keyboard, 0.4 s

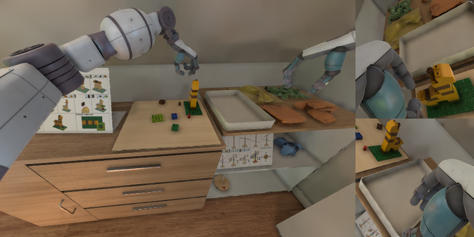R 443 159 415, 0 100 0, -54 0 84, 45, tips 21 25 153, 30 90 154, 6 90 154. L 45 196 664, -5 100 -1, -95 -5 -30, 9, tips 24 -37 134, 26 -79 135, 9 -54 92. Base. Camera 1249, 0 59 80, 100 0 0

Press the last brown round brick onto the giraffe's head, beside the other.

L> a24 f45 w12 q15 l1 x1
